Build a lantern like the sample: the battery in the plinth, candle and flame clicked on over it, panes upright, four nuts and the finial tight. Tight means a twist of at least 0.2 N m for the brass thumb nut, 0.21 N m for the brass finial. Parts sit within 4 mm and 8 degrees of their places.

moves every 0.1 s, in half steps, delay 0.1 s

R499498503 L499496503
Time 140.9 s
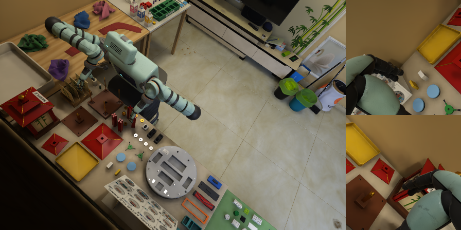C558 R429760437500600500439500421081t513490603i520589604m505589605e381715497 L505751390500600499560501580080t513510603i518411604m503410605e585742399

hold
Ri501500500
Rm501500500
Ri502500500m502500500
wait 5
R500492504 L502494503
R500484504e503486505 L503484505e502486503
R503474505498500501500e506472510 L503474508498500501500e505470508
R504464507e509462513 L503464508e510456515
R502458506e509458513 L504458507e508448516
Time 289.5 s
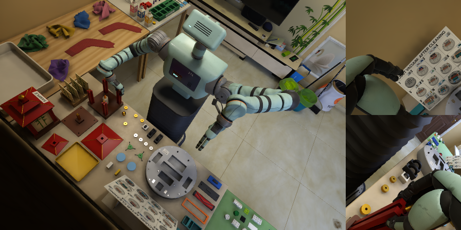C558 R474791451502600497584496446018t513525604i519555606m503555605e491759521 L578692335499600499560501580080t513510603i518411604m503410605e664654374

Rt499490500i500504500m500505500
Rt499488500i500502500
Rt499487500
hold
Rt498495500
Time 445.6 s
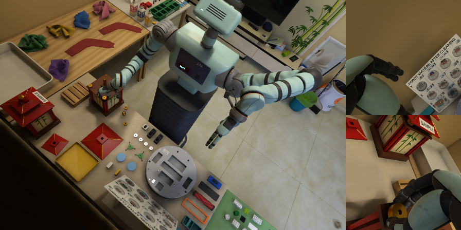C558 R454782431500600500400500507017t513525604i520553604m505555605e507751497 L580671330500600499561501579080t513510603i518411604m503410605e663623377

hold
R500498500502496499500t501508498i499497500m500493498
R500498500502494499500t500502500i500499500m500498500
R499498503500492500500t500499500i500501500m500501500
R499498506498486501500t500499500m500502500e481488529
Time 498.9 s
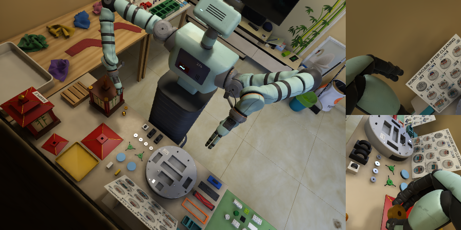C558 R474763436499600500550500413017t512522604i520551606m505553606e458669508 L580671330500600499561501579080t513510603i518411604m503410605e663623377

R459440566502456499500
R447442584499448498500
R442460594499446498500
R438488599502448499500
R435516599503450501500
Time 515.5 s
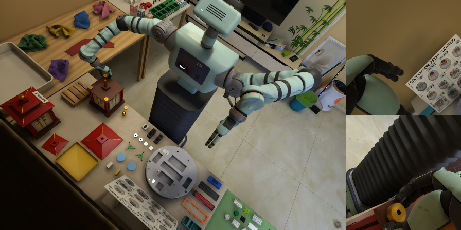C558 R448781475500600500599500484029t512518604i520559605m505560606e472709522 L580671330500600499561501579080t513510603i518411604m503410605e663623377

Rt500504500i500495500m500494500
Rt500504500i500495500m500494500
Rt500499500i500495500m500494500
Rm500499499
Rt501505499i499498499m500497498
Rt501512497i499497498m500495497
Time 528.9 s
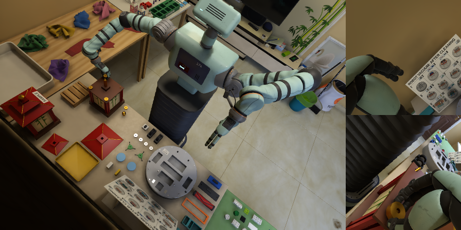C558 R448782475500600500572500431017t511524604i520555605m505553604e480706533 L580671330500600499561501579080t513510603i518411604m503410605e663623377

R503498501498600501500
R503498501498600501500e548474550
R503498501500598500500
R502498499500584500500
R502498499498570501500e495450510
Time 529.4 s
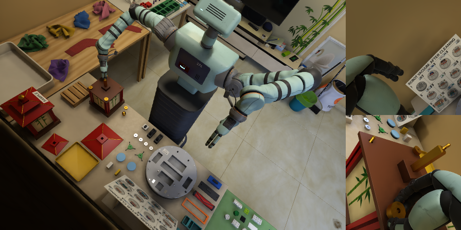C558 R448782476500600501487501401017t512525604i520555605m505553604e488697544 L580671330500600499561501579080t513510603i518411604m503410605e663623377

R505498497497562499500e531506518
R506498494497570499500
R502498496499590503500
R502496499502602503500
R501496497501604502500t505513497
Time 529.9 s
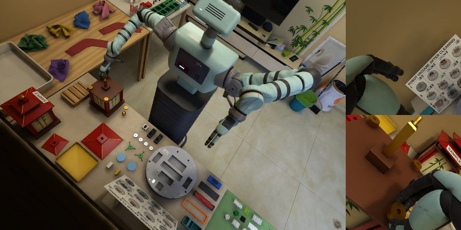C558 R448782475501600500431500428017t510524604i519554605m505553604e505712547 L579670331500600499561501579080t513510603i518411604m503410605e663623377

R500498496501602502500e592632403
R498498497501598502500
R498498497501566502500
R500498496503526501500
R498498497
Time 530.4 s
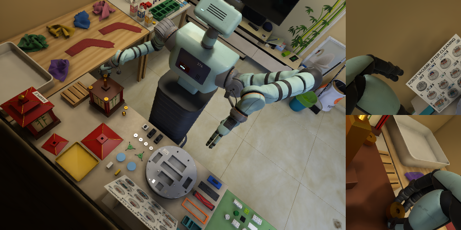C558 R448782476500600499400500507017t511524604i520555605m505553604e527743524 L580671330500600499561501579080t513510603i518411604m503410605e663623377

hold
R500498500
hold
hold
hold
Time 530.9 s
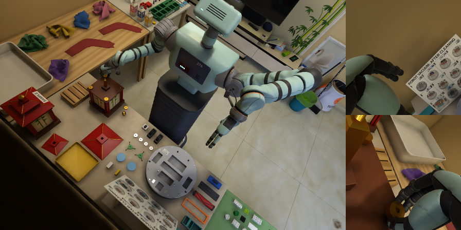C558 R448782476500600500400500508017t512525604i520555605m505553604e527743523 L580671330500600499561501579080t513510603i518411604m503410605e663623377

hold
hold
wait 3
R498498497500496500500t502507498i500496499m500498499
R498498497500494500500t500501500i500499500m500499500
R498498497500492500500t500499500i500501500m500501500
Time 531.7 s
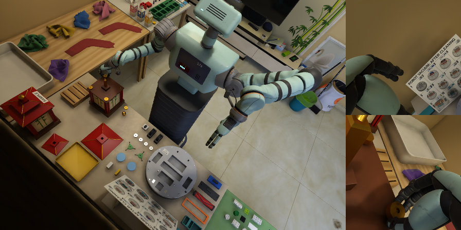C558 R448782476500600500400500506018t512524604i520555605m505553604e527743524 L580671330500600499561501579080t513510603i518411604m503410605e663623377

R498498497500486500500t500499500i500502500m500502500
R498498497500454500500t500499500i500503500m500503500
R499498498500420500500t501498500i500503500m500503500
R500498500499406498500t501494499i500505500m500507500
R501498502499402498500t501494499
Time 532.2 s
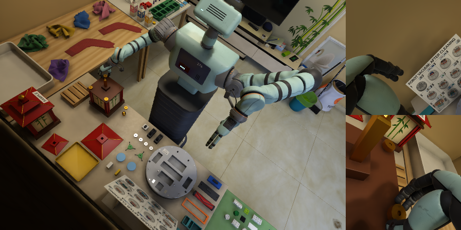C558 R448782475500600501407500462025t512520605i520559605m505557605e521733536 L580671330500600499561501579080t513510603i518411604m503410605e663623377

R501498502497402499500t500496500
R502498499496406498500t500499500
R500496500499424498500e362350474
R492494505501446502500e432432475
R494494502501452502500
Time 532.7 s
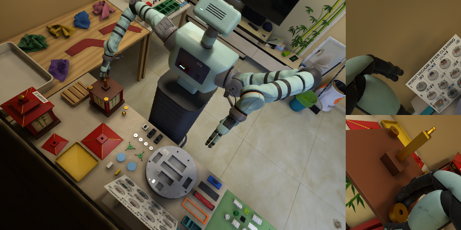C558 R448782476500600501468500405034t513516604i520562605m505562605e486692543 L580671330500600499561501579080t513510603i518411604m503410605e663623377

R502494496500446500500
R504496500499428498500
R503498501499412498500
R502496499500404500500
R499498498500402500500
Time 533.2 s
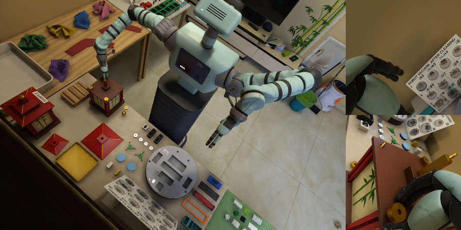C558 R448782476499600499540500408034t513516604i520562605m505562605e484704538 L580670331500600499561501579080t513510603i518411604m503410605e663623378

R498498497502402499500
R501496497503404501500
R503496501503404501500
R501496502503410501500
R501496502503444501500
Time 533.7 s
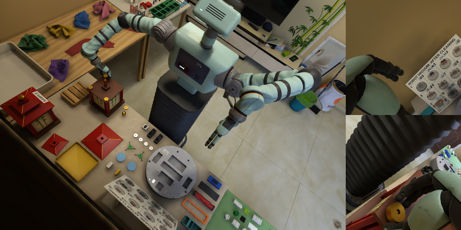C558 R448782475500600498597500475034t513516604i520562605m505562605e472708523 L580671330500600499561501579080t513510603i518411604m503410605e663623378

R501498502503480501500
hold
hold
Rt500502500i500497500m501498500
Rt500505500i500495500m501496500
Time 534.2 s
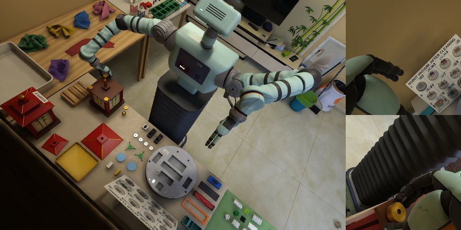C558 R448782475500600499599500484033t513516604i520562605m505562605e471708522 L580671330500600499561501579080t513510603i518411604m503410605e663623378

hold
Rt500504500i500495500m500496500
Rt500503500i500495500m500496500
Rt500503500i500495500
Ri500499500m500496501
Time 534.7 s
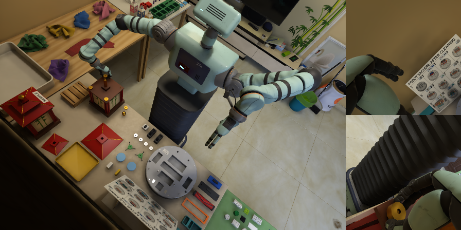C558 R448782475500600499599500484021t513522604i520555606m506555605e471708522 L580671330500600499561501579080t513510603i518411604m503410605e663623377

Rt500498500m500496500
Rt500499500i500498499m499500500
Rt500506499i500495499m500499499
Rt501511497i499493498m500496498
Rt501510498
R502496499500506500500
R502496499500542500500
R502498499500580500500
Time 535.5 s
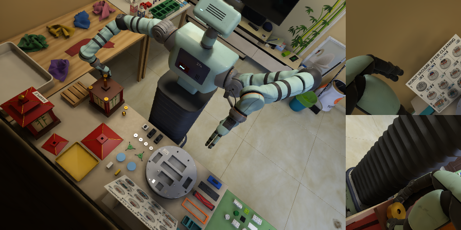C558 R448782475500600500597500477018t512523604i520554605m506554605e472707524 L580671330500600499561501579080t513510603i518411604m503410605e663623377

R501498502500596500500t501509498
R501496502500600500500t501511498i499493499
R501498502500600500500t502512497i499493498m499496499e548478557
R500498500500598500500t503513497i499492498
R500498500500598500500m500495498
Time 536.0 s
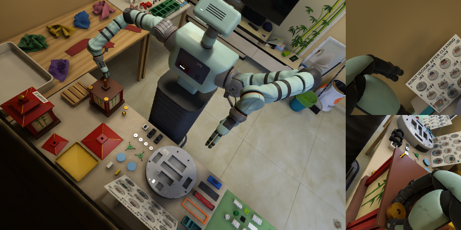C558 R448782475500600501541501409018t512523604i520554606m505554605e484702538 L580671330500600499561501579080t513510603i518411604m503410605e663623377

R500498500498596501500
R502498499498578501500
R503498501499558503500
R502498499500550500500e485458498
R504500495499548498500
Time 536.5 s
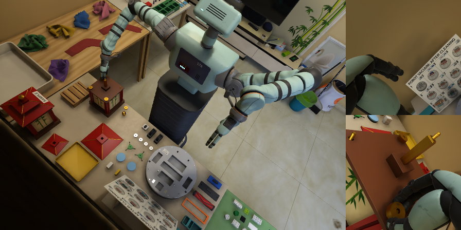C558 R448782475500600501468501405017t513524604i521554606m506554605e485690543 L580671330500600499561501579080t513510603i518411604m503410605e663623377

R506500494497562499500
R502498499501584502500
R501496502501596502500t507514496i499495498m500497499
R502498499501600502500
R501498497503602501500t504513496i498492497
